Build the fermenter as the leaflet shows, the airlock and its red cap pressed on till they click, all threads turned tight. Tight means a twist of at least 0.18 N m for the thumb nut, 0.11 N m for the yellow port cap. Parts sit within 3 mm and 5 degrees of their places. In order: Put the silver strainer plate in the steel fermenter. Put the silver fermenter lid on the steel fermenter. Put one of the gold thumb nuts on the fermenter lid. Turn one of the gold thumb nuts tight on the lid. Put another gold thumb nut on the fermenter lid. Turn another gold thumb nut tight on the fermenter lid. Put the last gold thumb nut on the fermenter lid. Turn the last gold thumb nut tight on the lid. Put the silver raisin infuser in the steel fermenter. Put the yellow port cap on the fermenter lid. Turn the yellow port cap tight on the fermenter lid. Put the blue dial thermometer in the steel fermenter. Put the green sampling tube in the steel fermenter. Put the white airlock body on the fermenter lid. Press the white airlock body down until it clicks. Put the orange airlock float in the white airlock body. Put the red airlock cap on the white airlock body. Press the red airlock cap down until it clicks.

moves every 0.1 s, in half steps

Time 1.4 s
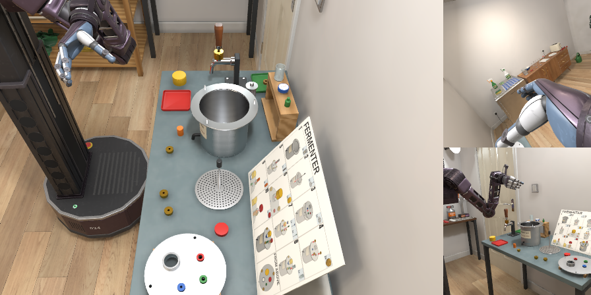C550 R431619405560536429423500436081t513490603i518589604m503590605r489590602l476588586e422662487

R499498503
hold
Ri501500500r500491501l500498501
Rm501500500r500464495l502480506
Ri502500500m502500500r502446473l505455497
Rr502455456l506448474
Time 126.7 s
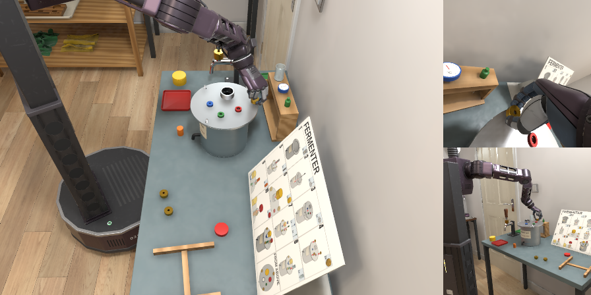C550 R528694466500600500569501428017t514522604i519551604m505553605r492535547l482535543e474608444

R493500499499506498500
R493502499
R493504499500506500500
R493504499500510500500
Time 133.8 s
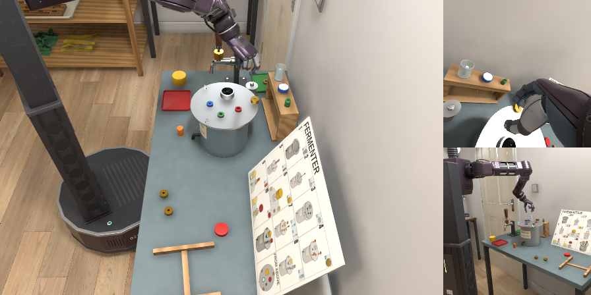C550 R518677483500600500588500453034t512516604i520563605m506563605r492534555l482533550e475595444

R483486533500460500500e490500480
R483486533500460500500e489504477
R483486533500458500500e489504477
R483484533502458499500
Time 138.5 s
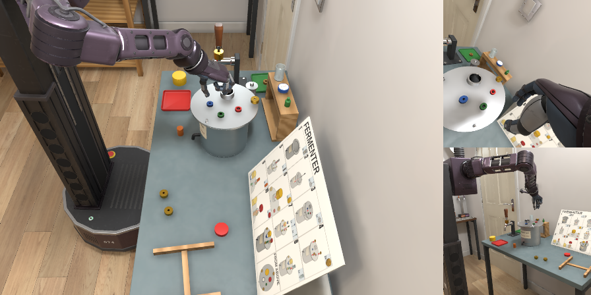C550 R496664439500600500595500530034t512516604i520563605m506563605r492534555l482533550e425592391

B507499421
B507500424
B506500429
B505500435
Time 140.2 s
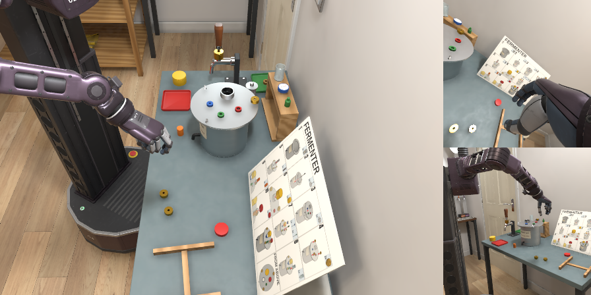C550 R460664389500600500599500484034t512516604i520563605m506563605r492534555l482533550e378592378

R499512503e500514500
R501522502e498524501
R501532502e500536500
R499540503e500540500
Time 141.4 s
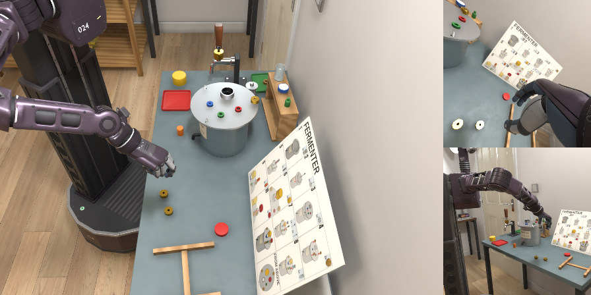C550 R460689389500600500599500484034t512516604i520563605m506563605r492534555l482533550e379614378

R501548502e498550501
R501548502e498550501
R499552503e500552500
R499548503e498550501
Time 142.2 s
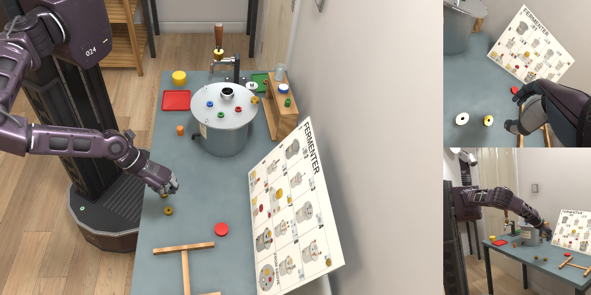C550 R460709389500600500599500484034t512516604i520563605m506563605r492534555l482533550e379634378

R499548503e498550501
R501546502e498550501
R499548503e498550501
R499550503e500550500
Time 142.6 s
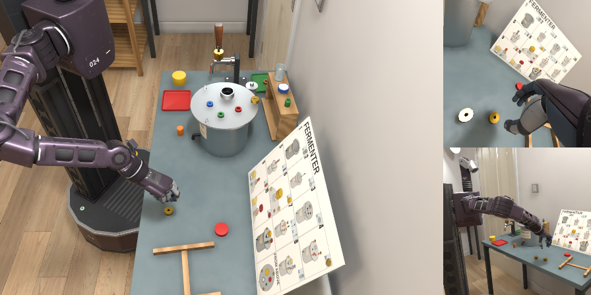C550 R460718389500600500599500484034t512516604i520563605m506563605r492534555l482533550e379643378

R499548503e498548501
R501540502e496544500
R501532502e496540500
R499524503e496530500
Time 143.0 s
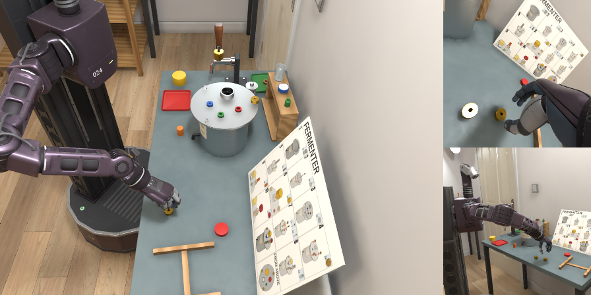C550 R460726389500600500599500484034t512516604i520563605m506563605r492534555l482533550e378652378

R501512502e500516500
hold
hold
R499502503
hold
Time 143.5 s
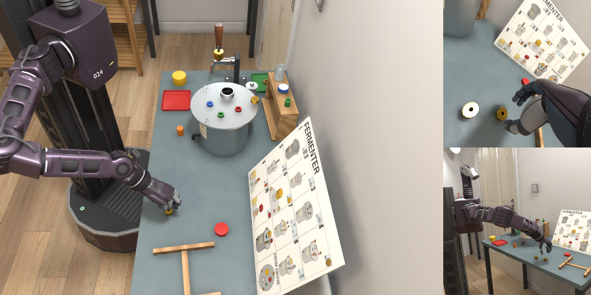C550 R460727389500600500599500484034t512516604i520563605m506563605r492534555l482533550e378654378

hold
R504500505t500497500i500503500m500503500
R510500506500498500500
hold
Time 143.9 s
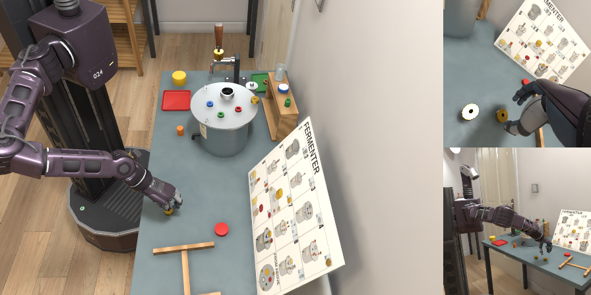C550 R462727390500600500599500484039t512514604i520565605m506565605r492534555l482533550e379654378

hold
hold
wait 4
R501518502
R501538502
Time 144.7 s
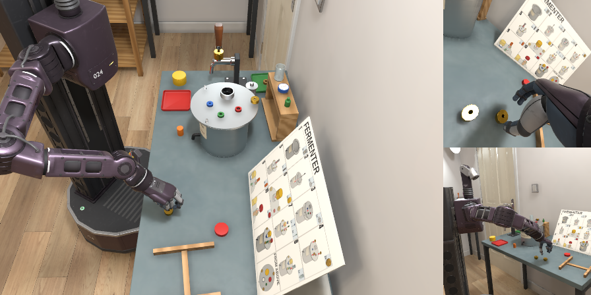C550 R462728390500600500599500485040t512513604i520566605m506566605r492534555l482533550e380655378

R501546502
R499542503
R499532503
R499524503500500500500
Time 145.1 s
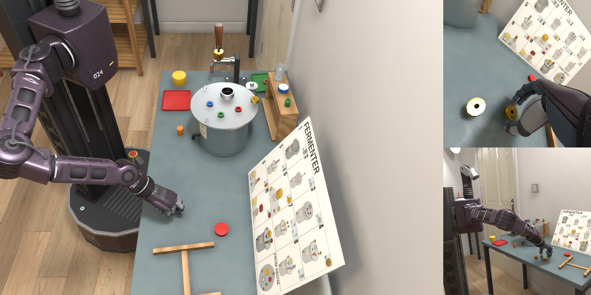C550 R462737390500600500599500485040t512513604i520566605m506566605r492534555l482533550e382659379

R501514502
hold
hold
hold
Rt500506500i500495500m500495500
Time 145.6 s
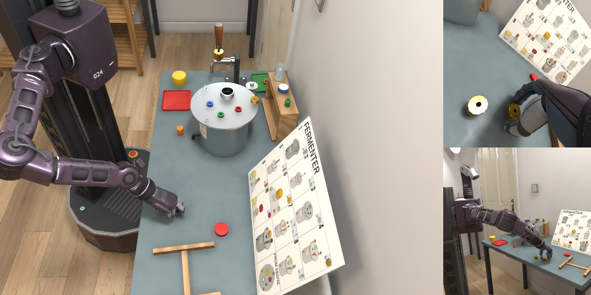C550 R462738390500600500599500484040t512513604i520565605m506566605r492534555l482533550e383660379

hold
Rm500495500
Rt500505500i500496500m500495500
Ri500496500m500495500
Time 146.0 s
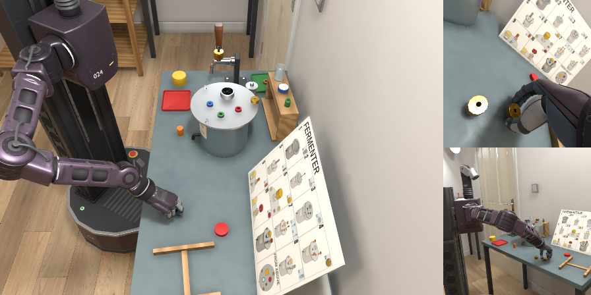C550 R462738390500600500599500484029t512519604i520560605m506560605r492534555l482533550e383660379

Rt500504500i500496500m500495500
Rt500504500i500496500m500495500
Rt500502500i500496500m500497500
Rt500499500i500496500m499500500
Rt500502499i499500500m500498499
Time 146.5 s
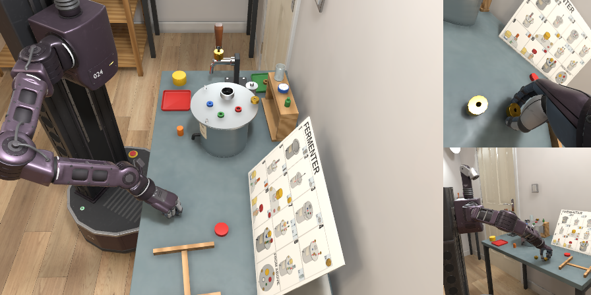C550 R462738390500600500599500484022t512521605i520555605m506556606r492534555l482533550e383660379

Rt501509498i499498499m500496498l501500499
Rt502514497i499497499m500494498r500500497l501500498
Ri500496499
Rt501511497l501500498
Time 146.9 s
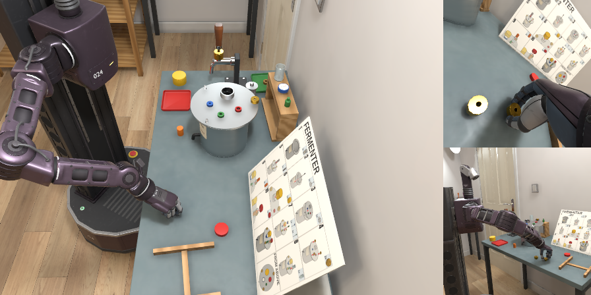C550 R462738390500600500599500484020t513523604i520556605m506555605r492534553l482533549e383660379

Ri500495499r500500498l501500498
Rr500500498
Rm500493498r500500498l500500498
R499496503
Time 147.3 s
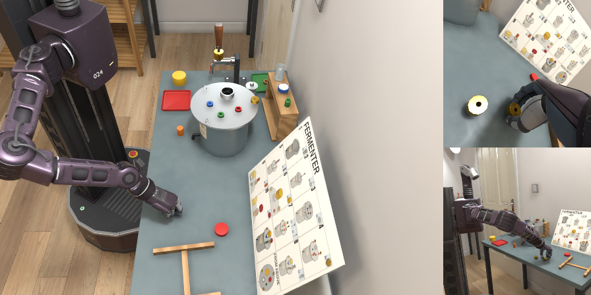C550 R462738390500600500599500484020t513523604i520555605m506555605r492534551l483533547e383660379

R500478504500498500500t500510498r500500498l500500498
R504458507500496500500
R511438523500490500500
R521428543500486500500t500512497r499501498l500501499
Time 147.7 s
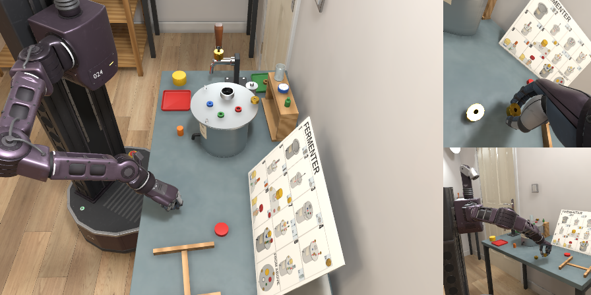C550 R462732392500600500599500487020t512522605i520555605m506555606r492534549l483533545e382657379

R532422562500482500500t501513496m499493497
R538424573500480500500t501515496i499495498m499492497l500501499e537454507
R538426577500480500500i499494498r500501499l500501499
R538426577500480500500
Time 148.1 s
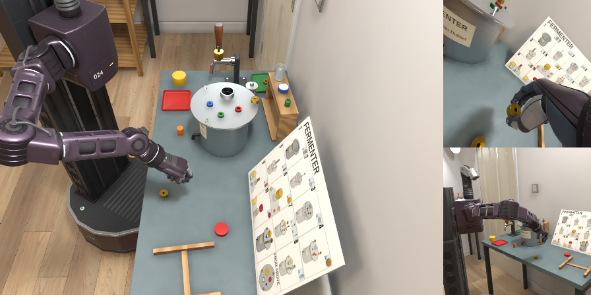C550 R470715406500600500600500502019t512523604i520555605m505555605r492535548l482534543e388648380

R538424577500480500500r500501499
R540424578500480500500r500501499l500501499
R540426578500480500500
R539426579500480500500
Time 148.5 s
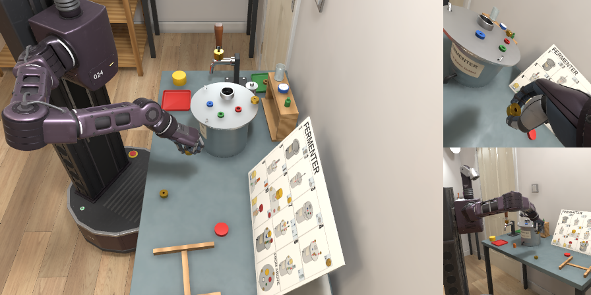C550 R478701421500600500599500515019t512523604i520555605m505555605r492536547l482535543e398640383

R538426577500480500500e548450530
R537428576500482500500
R534436570500482500500
R532444565500484500500
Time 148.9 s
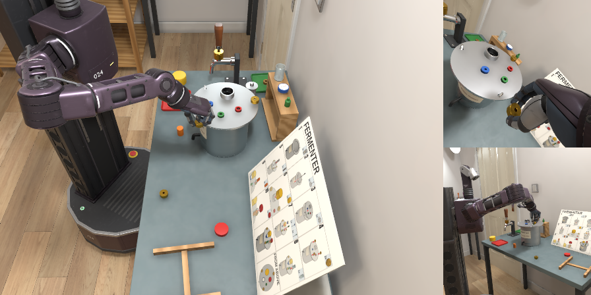C550 R485687435500600500596500528019t512523604i520555605m505555605r492536547l482535542e408631390

R527460556500486500500
R524478549500490500500
R517500534502492499500
R510516520502494499500
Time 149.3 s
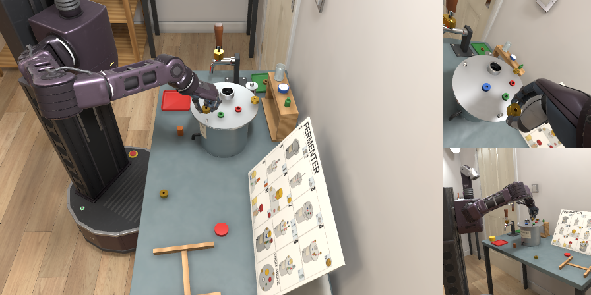C550 R489684444500600500594500535019t512523604i520555605m505555605r492536547l482535542e415629395

R502518508500496500500
hold
Rt501510497i499497499m500494497
hold
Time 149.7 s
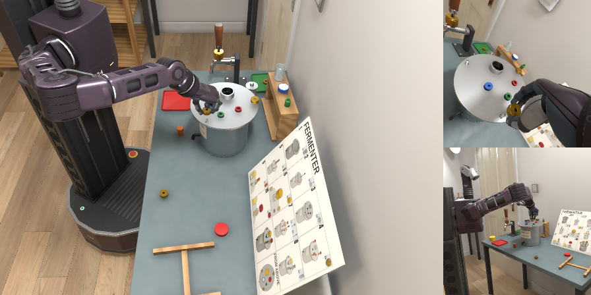C550 R489686444500600500593500536020t512523604i520555605m505555605r492536547l482535542e416630395

hold
Rt501510498
hold
hold
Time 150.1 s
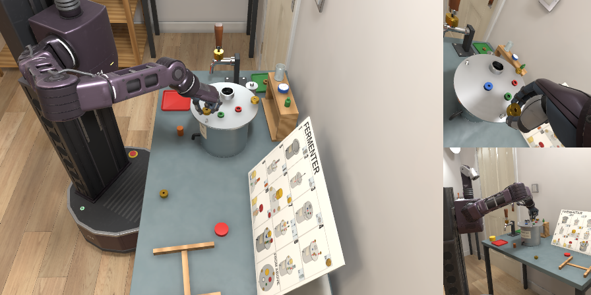C550 R489686444500600500593500536020t513522604i520555605m505555605r492536547l482535542e416630395

R501502502
R501506502
R499508503
R499510503
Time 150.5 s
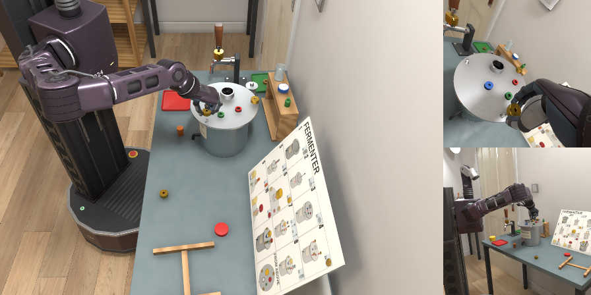C550 R489687444500600500593500536020t513522605i520555605m505555605r492536547l482535542e416631395

R499510503498500501500
R499510503499500503500
R499510503
R499510503e504500503
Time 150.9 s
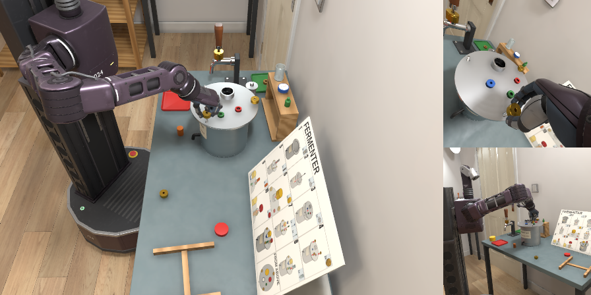C550 R489690444498600500593502536020t513522605i520555605m505555605r492536547l482535542e417632395

R499510503e501498502
R500508504
R499508503
R499510503
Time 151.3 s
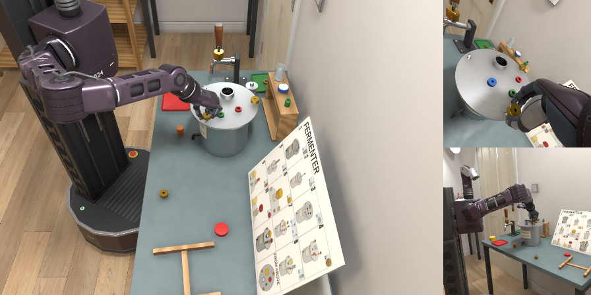C550 R489692444498600500593502536020t513522605i520555605m505555605r492536547l482535542e417632395

R499510503
R499510503
R499510503
R499510503
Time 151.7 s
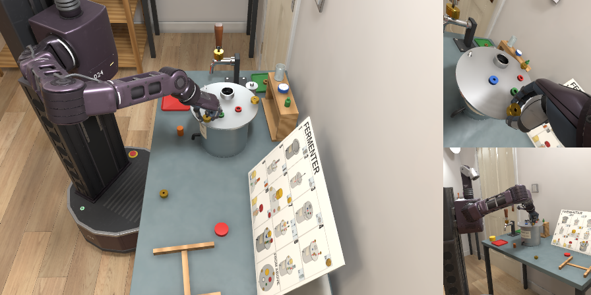C550 R489694444498600500593502536020t513522605i520555605m505555605r492536547l482535542e417633395

R499508503
hold
Rt500511497m499494498
Rt500512497i500496499
Rt500514496i500495499m500493498
R501502502500502500500t501516495i499494498m500492497
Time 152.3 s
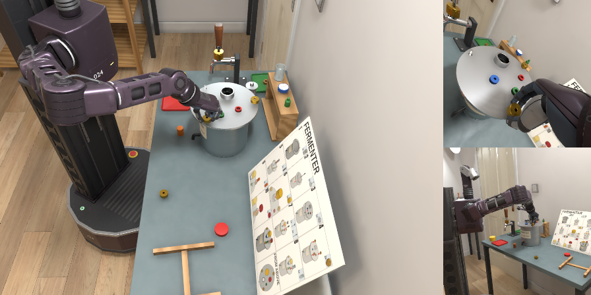C550 R489694444499600500593501536019t512523604i520555605m505555605r492536547l482535542e418633395

R501502502499516498500t501517494i499493498m500491497
R503502501499534498500t501518495
R503502501499564498500
R503502501500592500500
